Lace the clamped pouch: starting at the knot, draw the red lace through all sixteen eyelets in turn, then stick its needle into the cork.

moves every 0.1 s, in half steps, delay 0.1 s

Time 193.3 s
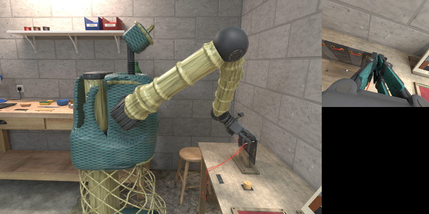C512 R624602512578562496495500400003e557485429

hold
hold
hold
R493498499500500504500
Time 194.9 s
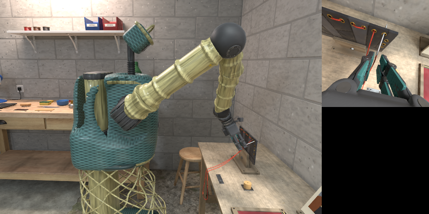C512 R612611513553585497494500400018e555482429

R504500503500504500500
R504500505502508499500
hold
R501500502500500500482
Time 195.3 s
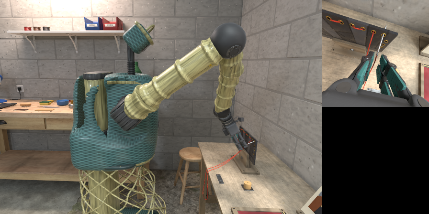C512 R613611513553585496491500400018e556482430

R500500500500500500500
hold
hold
R500498500499500503500
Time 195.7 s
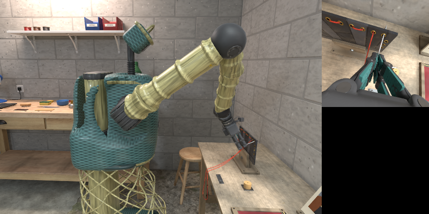C512 R613611513553585496491500400003e556482430

R500488500500498518500e489492492
R502478499502498532500e482490482
R512470497504498540500e487500478
R523468498503498543500e500520469
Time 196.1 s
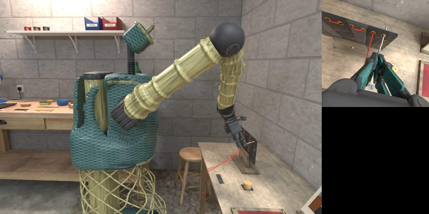C512 R613608513539592497492500400003e553481428

R532474498504498540500
R534480497504498536500
R532486498502498528500
R528492498501498520500
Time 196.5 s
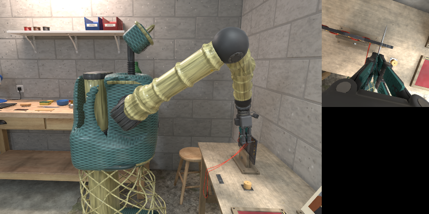C512 R620603512511599500493501400003e557489423

R518498500
R511500499
hold
R500498500500500500512
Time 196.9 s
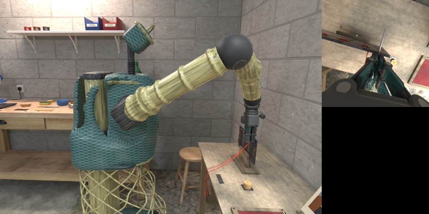C512 R623602512504600500494500400003e559491424

hold
hold
hold
R500496500
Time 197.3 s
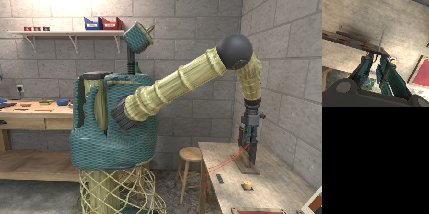C512 R623602512504600500494500400018e559491424

R494478501
R494458501
R515454499500500496500
R544466499499500494500e500498504
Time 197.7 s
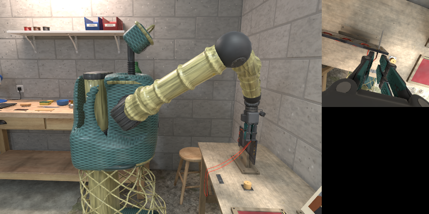C512 R623596512505600500494501400018e556488423

R574484497498500492500e516512514
R585502496500500491500e526518521
R559522498499500494500e524518517
R525536501499500494500e517516512
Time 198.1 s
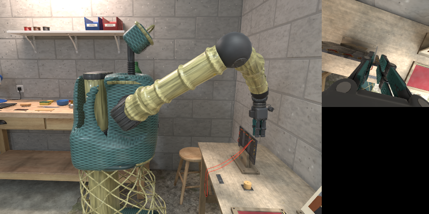C512 R638594511510599500494501400018e561491427

R503542501e512514505
R491538500e507510501
R492522502
R496506502500500500500
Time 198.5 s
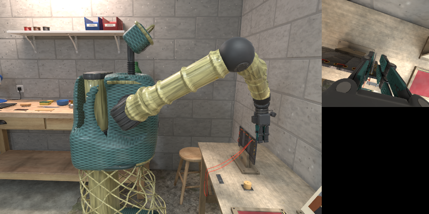C512 R639602511512599500494500400018e562494427

hold
hold
R496502500500500500490
R491502500
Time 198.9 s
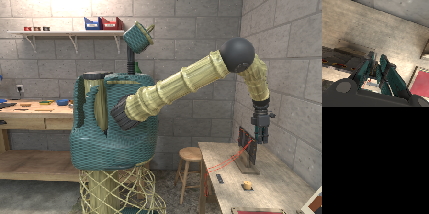C512 R639602511512599500494500400017e562494427

hold
R497498499498500501494
hold
R500500500500500500500
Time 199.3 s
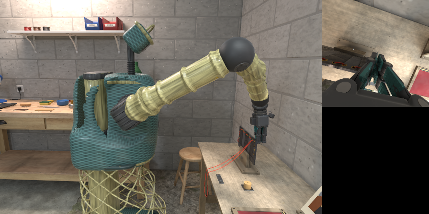C512 R637603511512599499494500400003e562493428

hold
hold
R504500500498500492500
R512500501498500483500
